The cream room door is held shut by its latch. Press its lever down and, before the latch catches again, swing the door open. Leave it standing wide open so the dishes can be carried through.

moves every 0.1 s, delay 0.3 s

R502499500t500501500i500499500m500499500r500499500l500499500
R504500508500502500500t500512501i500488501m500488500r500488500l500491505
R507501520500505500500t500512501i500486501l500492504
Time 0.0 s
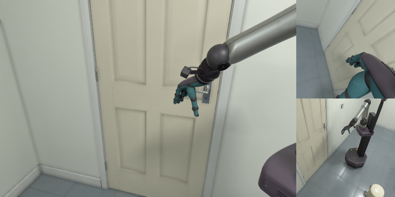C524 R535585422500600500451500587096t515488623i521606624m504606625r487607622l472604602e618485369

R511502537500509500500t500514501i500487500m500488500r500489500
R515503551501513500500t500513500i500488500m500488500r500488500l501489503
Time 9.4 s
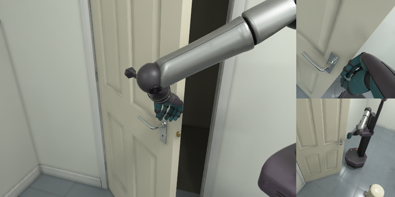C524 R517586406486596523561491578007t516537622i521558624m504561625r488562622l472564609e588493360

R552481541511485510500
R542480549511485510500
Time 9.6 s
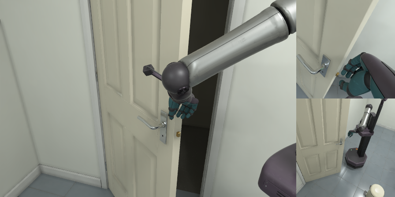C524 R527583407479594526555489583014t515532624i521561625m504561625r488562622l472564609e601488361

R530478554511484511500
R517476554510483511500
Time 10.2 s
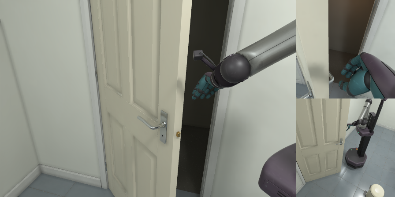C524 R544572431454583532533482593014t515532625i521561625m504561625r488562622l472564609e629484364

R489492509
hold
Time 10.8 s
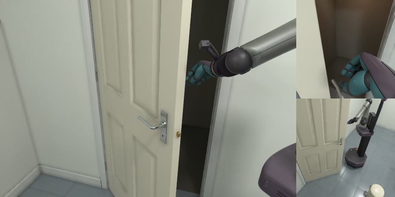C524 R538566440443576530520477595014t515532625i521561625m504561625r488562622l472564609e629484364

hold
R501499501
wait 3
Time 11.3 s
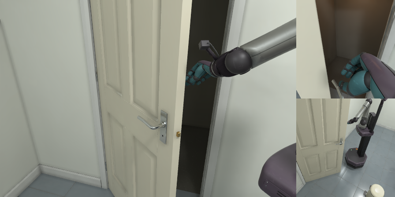C524 R538566441442576530520477595014t515532625i521561625m504561625r488562622l472564609e628484364

R493497500501497501500
R483494500502494502500
R474494496502492503500
R468496490501492502500
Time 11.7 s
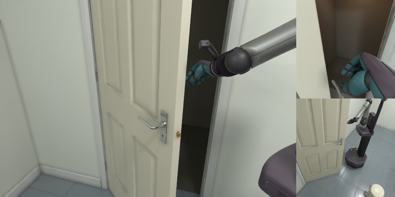C524 R538566441443576530520477595014t515532625i521561625m504561625r488562622l472564609e628484364

R463499482501492501500
R456501476501492501500
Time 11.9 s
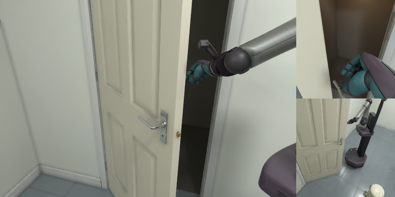C524 R535565441441575529516476596014t515532625i521561625m504561625r488562622l472564609e626484364

R446502470501491501500
R438504467500491501500t505497501
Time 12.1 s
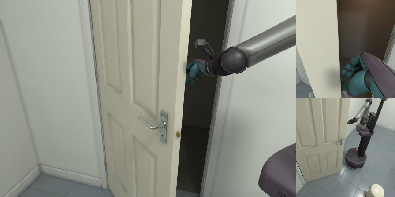C524 R530564439439574527513476596012t513534624i521561625m504561625r488562622l472564609e623484364

R435505467500490501500t505496501
R434506468500490501500t505496501e454508496
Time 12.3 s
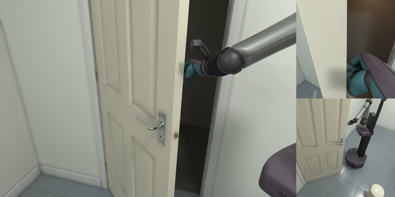C524 R523564435437574524508475597012t511535624i521561625m504561625r488562622l472564609e619484364

R434506471501491501500
R435506473501492502500
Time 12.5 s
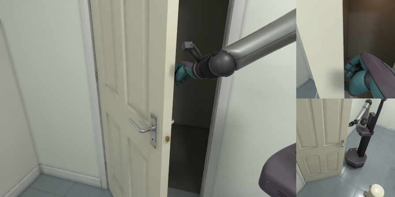C524 R516565431436574522505475597012t512535624i521561625m504561625r488562622l472564609e616485364

R435505475501492502500t499500499
R435506477500492503500t498501499
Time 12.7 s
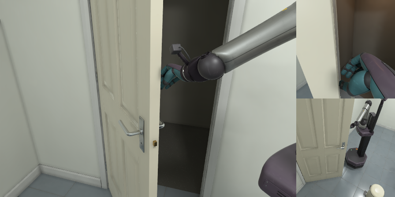C524 R504566425435573518499475597014t516533624i521561625m504561625r488562622l472564609e608486364

R433506479501492503500t498501500
R432506481501491503500
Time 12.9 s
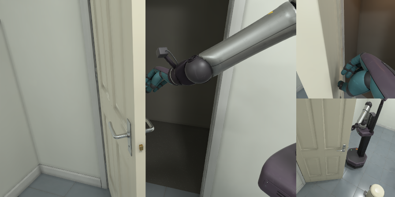C524 R491567419433573515494474596015t517531625i521561625m504561625r488562622l472564609e596489362

R431505484501491504500
R430505486501492505500
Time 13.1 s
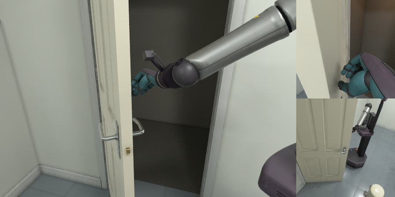C524 R483568416432572513490474596015t516532624i521561625m504561625r488562622l472564609e593490362

R431504489501492506500
R432503492502492506500
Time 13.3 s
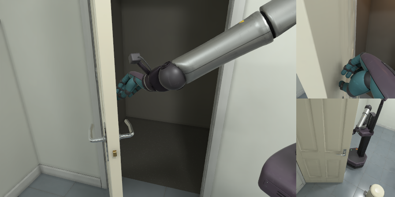C524 R469569411430571509485473595014t515532624i521561625m504561625r488562622l472564609e581496362

R434503495502492507500
R436503497502492508500i500500501
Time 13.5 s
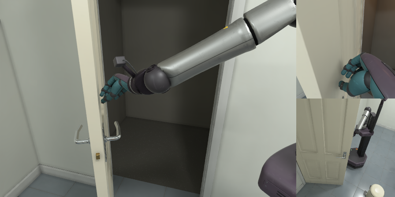C524 R459570409429570506482473595014t515532625i521561625m504561625r488562622l472564609e577498362

R439503499502492508500
R443502501502491508500
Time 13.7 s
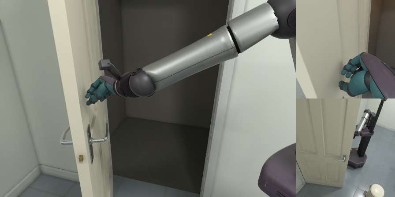C524 R445571407426567503478471593014t515532625i521561625m504561625r488562622l472564609e566507363

R447501502502491509500
R451501503502491509500
